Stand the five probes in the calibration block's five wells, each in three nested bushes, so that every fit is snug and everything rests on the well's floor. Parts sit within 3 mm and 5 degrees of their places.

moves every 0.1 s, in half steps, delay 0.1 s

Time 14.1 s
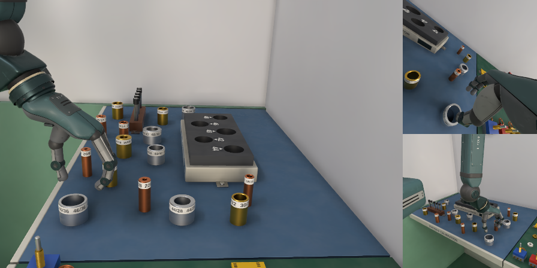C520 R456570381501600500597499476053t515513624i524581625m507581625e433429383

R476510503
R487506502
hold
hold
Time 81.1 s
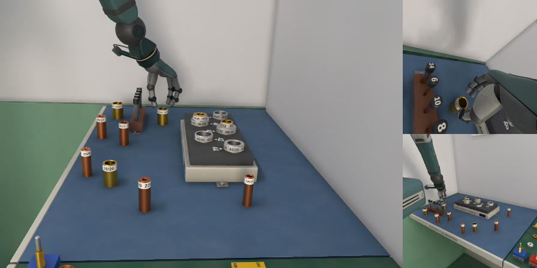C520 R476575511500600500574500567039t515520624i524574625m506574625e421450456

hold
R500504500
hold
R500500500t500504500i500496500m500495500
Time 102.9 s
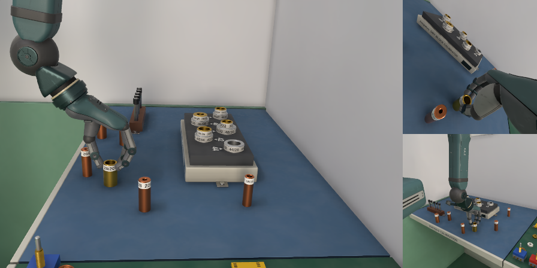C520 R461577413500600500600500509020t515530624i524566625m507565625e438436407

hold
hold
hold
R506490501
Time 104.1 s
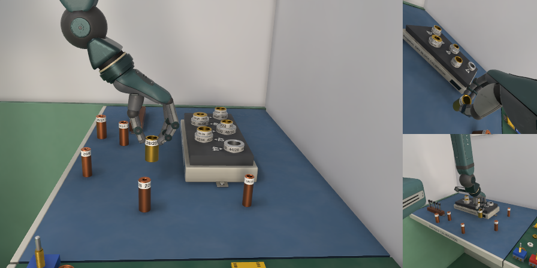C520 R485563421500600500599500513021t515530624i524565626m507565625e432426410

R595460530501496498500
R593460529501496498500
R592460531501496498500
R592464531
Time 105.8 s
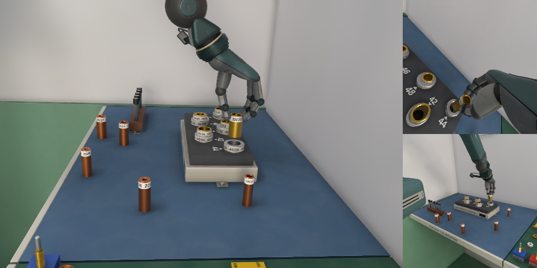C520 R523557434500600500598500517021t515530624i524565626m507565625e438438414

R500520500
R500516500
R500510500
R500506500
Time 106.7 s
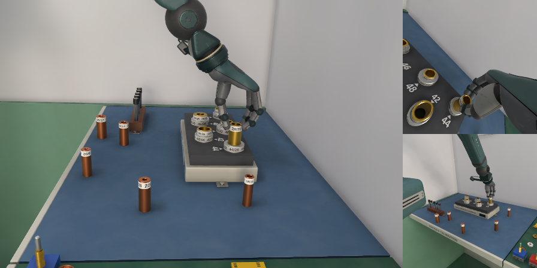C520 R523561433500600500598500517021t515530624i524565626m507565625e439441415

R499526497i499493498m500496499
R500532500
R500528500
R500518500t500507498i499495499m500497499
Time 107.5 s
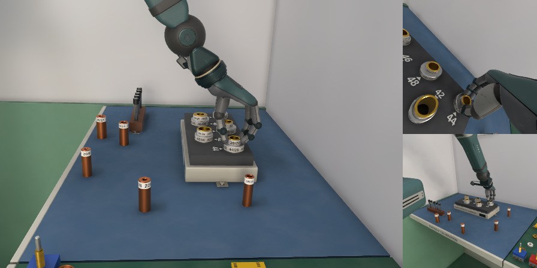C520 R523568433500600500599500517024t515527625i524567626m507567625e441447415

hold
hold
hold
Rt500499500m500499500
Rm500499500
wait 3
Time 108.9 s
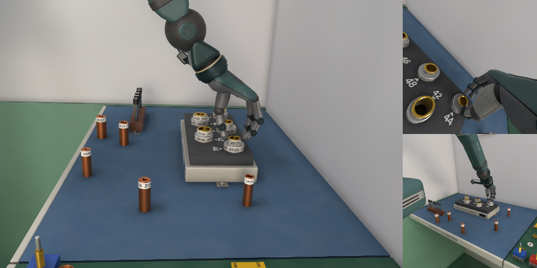C520 R523564430500600500599500515025t515528624i524569625m506568625e440443412

R509496410500516500500
R512506405500516500500t500499500m500499500
R511510406500516500500
R509508419500514500500
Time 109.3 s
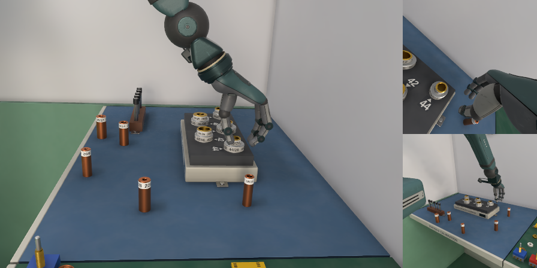C520 R525563412500600500600500505026t515526625i524567625m507568625e441443403

R505508435500510500500
R504506454500508500500
R503502472
R503500486
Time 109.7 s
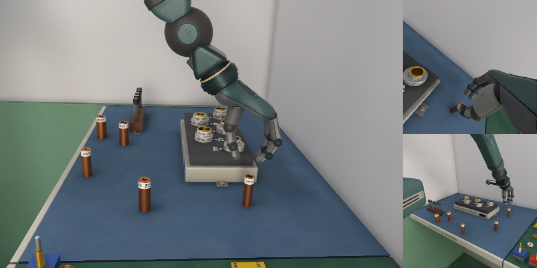C520 R526565401500600500600500497026t515526625i524567625m507567625e441444398

hold
hold
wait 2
R500508500
R503518499500500500500
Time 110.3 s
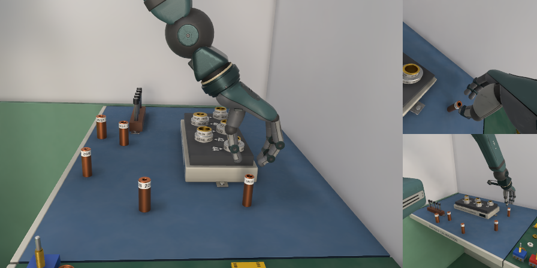C520 R527565399500600500600500497026t515526625i524567625m507567625e441445398

R503534499
R503542499
R502536501
R500522500
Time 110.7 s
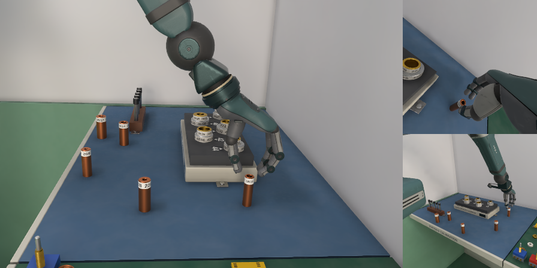C520 R527572399500600500600500497026t515526625i524567625m507567625e443451398

R500510500
R500504500
R500500500
Rt500505500i500495500m500495500
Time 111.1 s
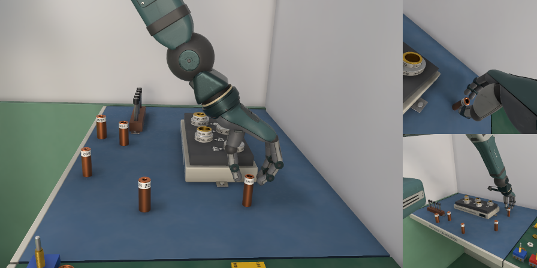C520 R527574399500600500600500497026t515526625i524567625m507567625e443453398

hold
Rt500505500i500495500m500495500
Rt500505500i500495500m500495500
Rt500505500i500495500m500495500
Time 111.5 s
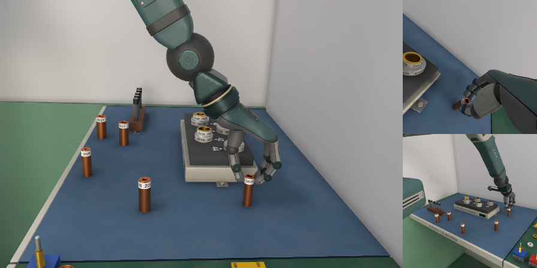C520 R527574399500600500600500497016t516531625i524562626m507562625e443453398

Rt500505500i500494500m500495500
Rt500502499i500499499m500499499
Rt500506498i499498499m500498499
Rt500510497i499497499m499497498
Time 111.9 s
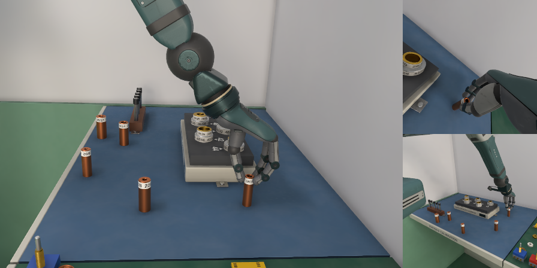C520 R527574399500600500600500497011t515533625i524559626m507559626e443453398

Ri499496499
Rm500495498
Rt501508498
hold
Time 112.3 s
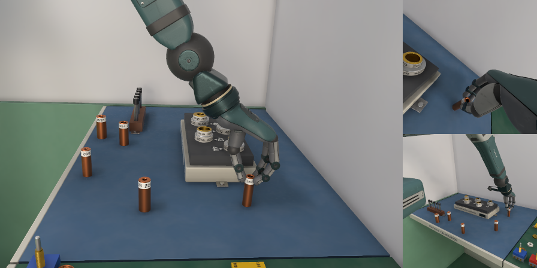C520 R527574399500600500600500497010t515534624i524559626m506560625e443453398

hold
R500488500
R499476502
R498454504
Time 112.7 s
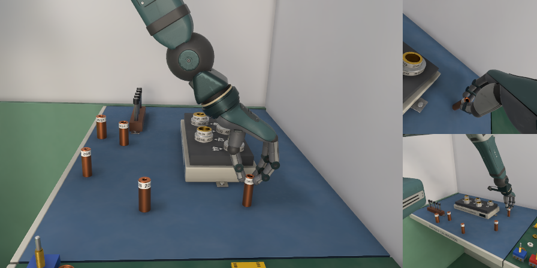C520 R527572399500600500600500497010t515534625i524559626m507559625e443451398

R495438509500498500500
R495426518500496500500
R490428531500494500500
R485434549500492500500
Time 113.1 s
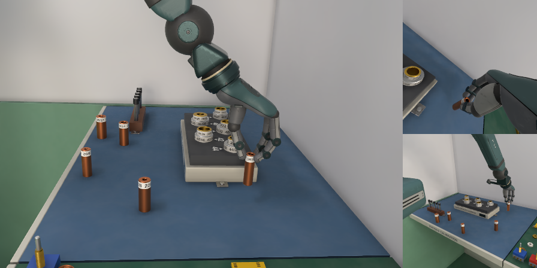C520 R526560402500600500600500499010t515534625i524559626m507559625e439439400

R481446567500488500500
R475464586500486500500
R471482598501484503500
R469492606499482502500
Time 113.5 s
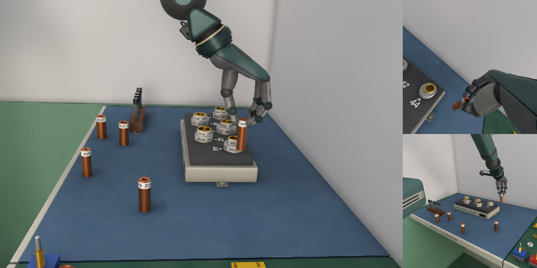C520 R522550417501600500600499508010t515534625i524559626m507559625e435431408

R468496608500480500500
R466496607500480500500
R466498607500480500500
R467498609500480500500
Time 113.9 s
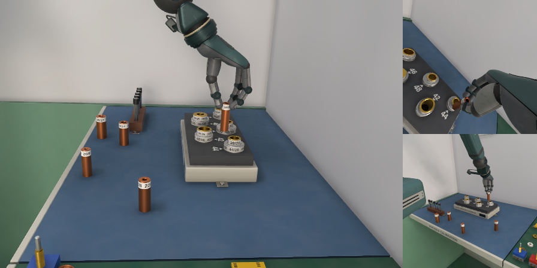C520 R515549438500600500598500522010t515534625i524559626m507559625e432428418

R467498609502482501500
R467496605502482501500
R467496600500482500500
R472496587500484500500
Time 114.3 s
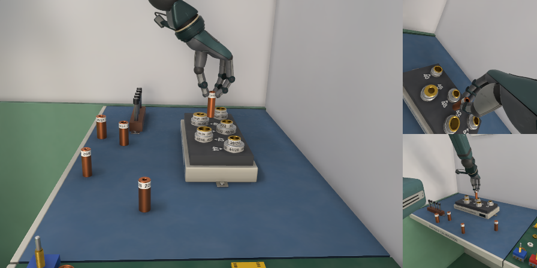C520 R508549460500600500594500535010t515534625i524559626m507559625e429428428

R479498570500488500500
R485498549500492500500
R490498531500494500500
R494498515
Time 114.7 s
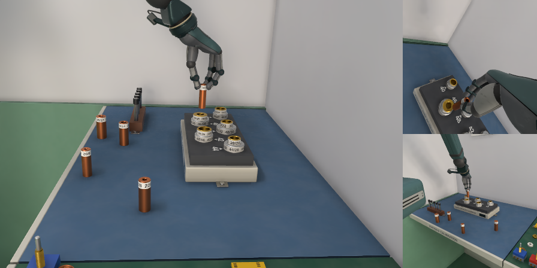C520 R504548472500600500590500543010t515534625i524559626m507559625e428429433

hold
R499500502
hold
hold
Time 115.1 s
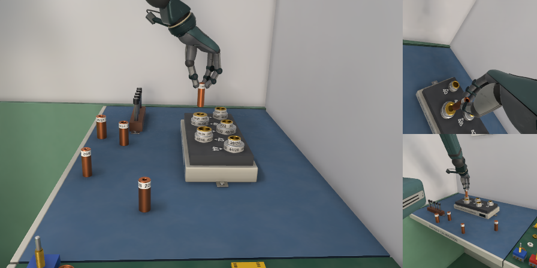C520 R504548474500600500590500543010t515534625i524559626m507559625e427429433

hold
R500510500
R502520501
R502524501
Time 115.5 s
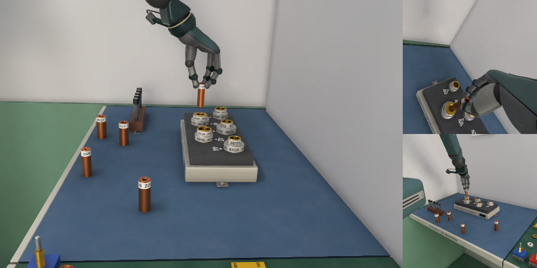C520 R504550474500600500590500543010t515534625i524559626m507559625e428431433

R502522501
R500518500
R500512500
hold
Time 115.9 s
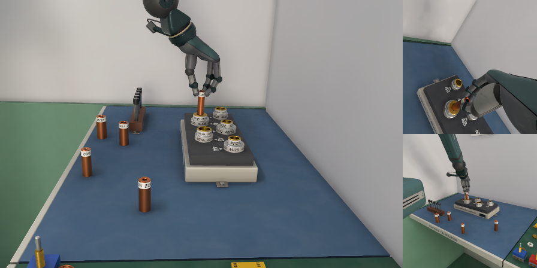C520 R504554474500600500590500543010t515534625i524559626m507559625e429433434

hold
hold
R498512499
R498524499
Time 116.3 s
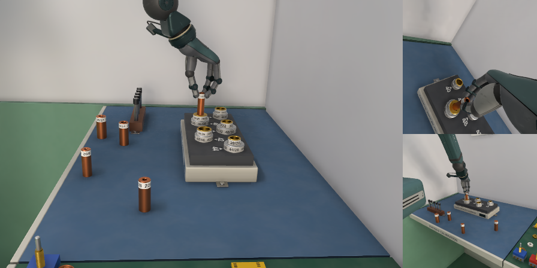C520 R504555474500600500590500543010t515534625i524559626m507559625e430434434

R498538499
R500544500
R500540500
R500526500t501506498i499497499m499496499
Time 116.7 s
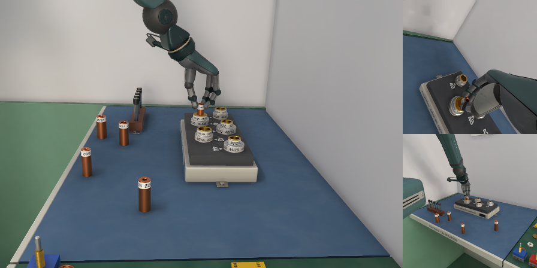C520 R504564474500600500590500543010t515534625i524559626m507559625e432440435

R500512500t500502500i500499500m500499500
Rt500499500i500501500m500501500
Rt500497500i500504500m501504500
Rt500496500i500506500m500506500
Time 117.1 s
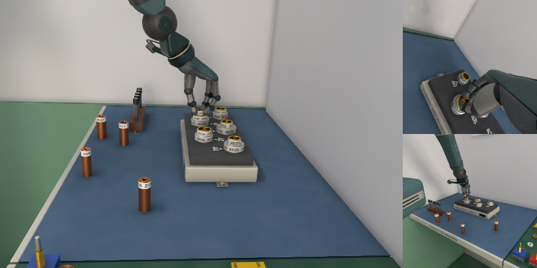C520 R504565474500600500590500543013t515532625i524560625m507561625e432442435

Rt500495500i500507500m500506500
Rt500497500i500506500m500505500
Ri500502500
Rm500502500
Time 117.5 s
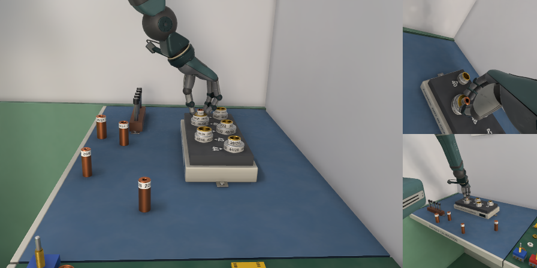C520 R504565474500600500590500543023t515528625i524566625m507567625e432442435

Ri500499500
Ri500499500m499500500
Rt500501500m500498500
Rm500498500
R500496500
R498488499m500498500
R493478501t500494500i500505500m500504500
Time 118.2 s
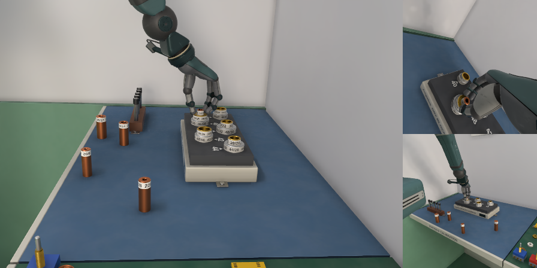C520 R504564474500600500590500543021t515529625i524565625m506565625e432441435

R467472503500498500500i500506500m500506500
R439472504500494500500
R411484505500492500500
R398498505500490500500
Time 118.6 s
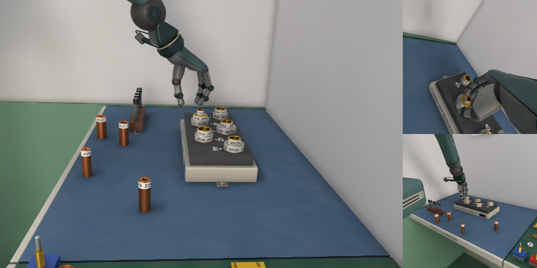C520 R493559474501600500589499546033t515523625i524571625m507571625e428432436

R390508507499488502500
R387512508499488502500
R384514509499486502500
R385512507500486500500
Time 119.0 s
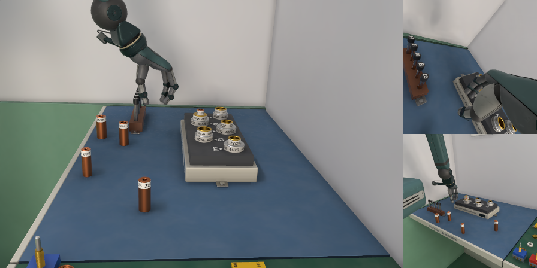C520 R469561475501600500584500554033t515523625i524571625m507571625e422426440

R387512508500486500500
R392512508499484502500
R405512509499486502500
R422510506499488502500
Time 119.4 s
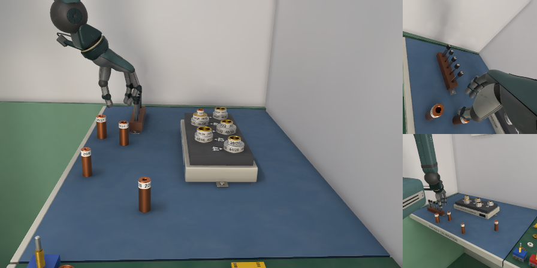C520 R448564476501600500578500563033t515523625i524571625m507571625e416424446

R445506505500492500500
R466504505500494500500
R485502503
R495500502
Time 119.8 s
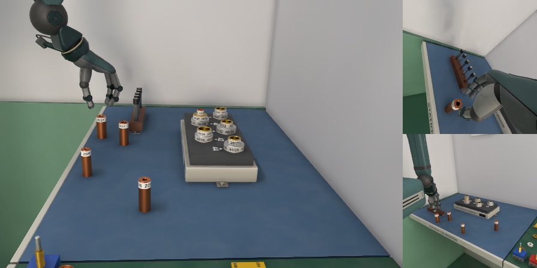C520 R440565477501600500575500567033t515523625i524571625m507571625e414425449

hold
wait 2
R501510503
R501520503
R503534504
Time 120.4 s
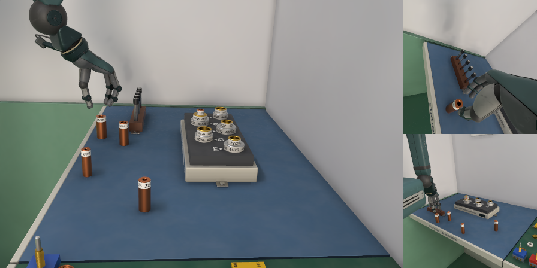C520 R440566477500600500575500567033t515523625i524571625m507571625e415426450

R504540502500500500500
R502534501
R500522500
R500512500
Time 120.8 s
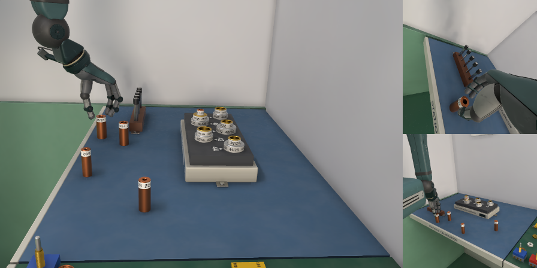C520 R440573478500600500575500567033t515523625i524571625m507571625e417433452

hold
hold
Rt500508500i500495500m500495500
hold
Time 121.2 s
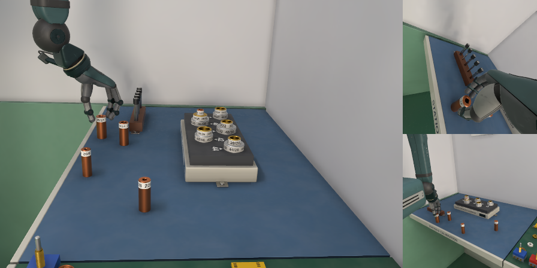C520 R440574478500600500575500567031t515524625i524570625m506570625e417433452

Rt500507500i500495500m500495500
Ri500495500m500495500
Rt500500499i500495500m500495500
Ri500499500m500495500
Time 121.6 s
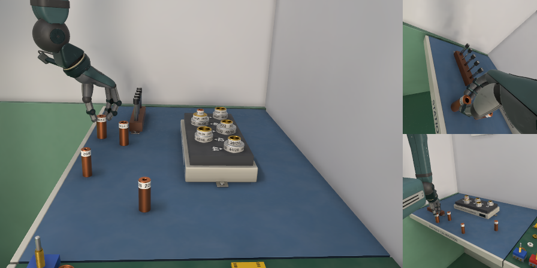C520 R440574477500600500575500567020t515529625i524564626m507564626e417433452

Rt500506498i500499499m500499499
Rt501512498i499498499m500499499
Rt501511498i499497499
Rt500507499
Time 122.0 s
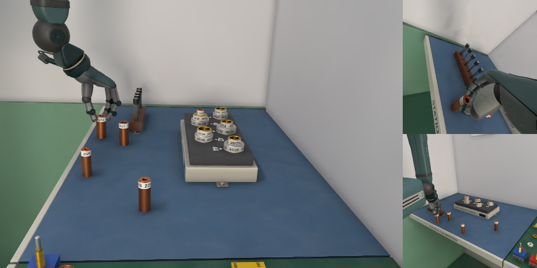C520 R440574477500600500575500567018t515531624i524565625m507565626e417433452

Rm500497499
hold
hold
R500488500
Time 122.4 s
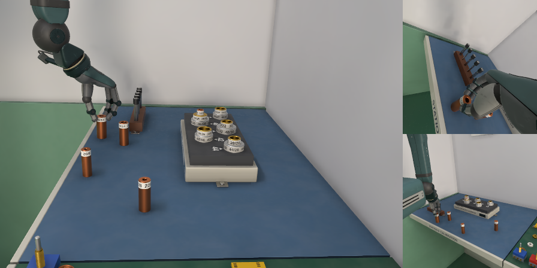C520 R440574478500600500575500567019t515531625i524565625m507564626e417433452

R501474498t501507498
R507454495500502500500t501508498i500496499
R517436493500504500500m500496498
R533430486500508500500t500508498i499495499
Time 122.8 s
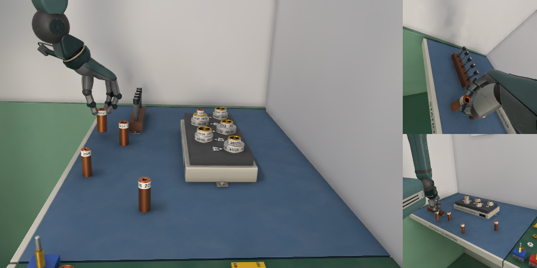C520 R442566477500600500575500566018t515531625i524565625m507564626e415425448

R549436476500512500500
R569450464500518500500
R586464457500520500500
R595478453500522500500
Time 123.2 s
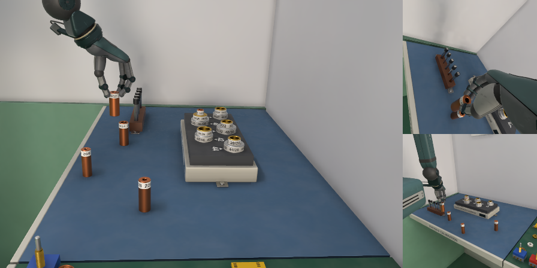C520 R455555471500600500583500556018t515531625i524564626m507564625e415417439

R599484450500522500500
R600486449500520500500
R600486449500520500500
R600488449500518500500
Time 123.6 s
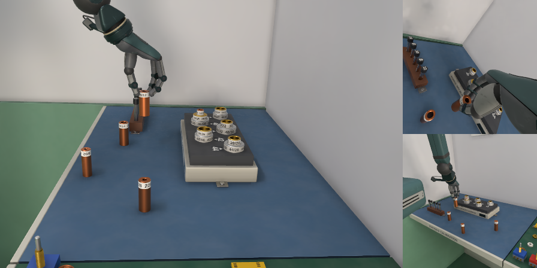C520 R475552461499600500590500543018t515531625i524564626m507564625e421418430

R601486447499518497500
R600486449499516497500
R594488450500514500500
R581488459500512500500
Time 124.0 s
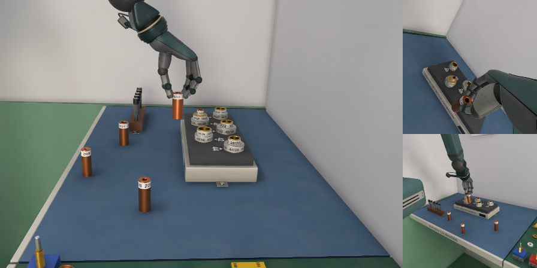C520 R495550451499600500595501532018t515531625i524564626m507564625e426422424

R563490466501510498500
R543492475501506498500
R527494483
R514496491500502500500
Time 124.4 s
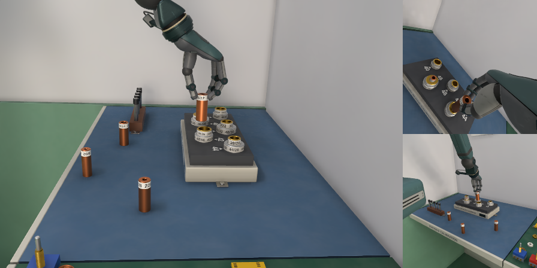C520 R506548446500600500596500527018t515531625i524564626m507564625e429424420

hold
R500498500501500498500
hold
hold
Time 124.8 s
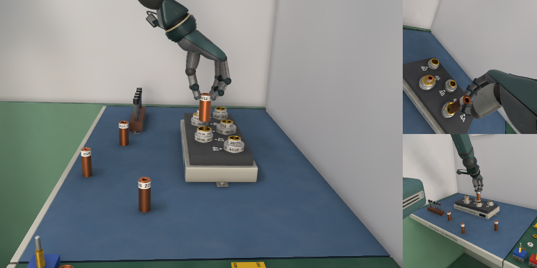C520 R506548446500600500596500527018t515531625i524564626m507564625e429425420

hold
R500510500
R502520501
R502524501
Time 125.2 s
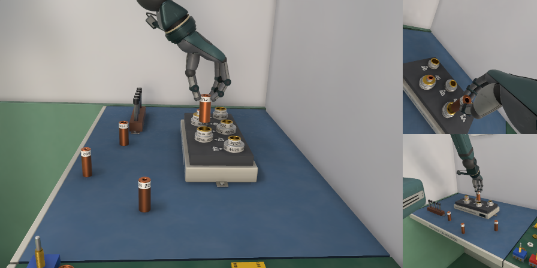C520 R506551446500600500596500527018t515531625i524564626m507564625e430426420

R500520500
R498516499
R500512500
hold
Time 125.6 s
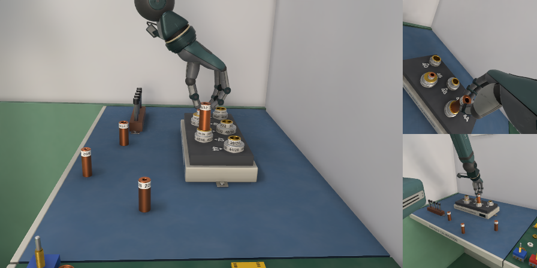C520 R506554446500600500596500527018t515531625i524564626m507564625e432429421

R500502500
hold
hold
R498508499
R499522497
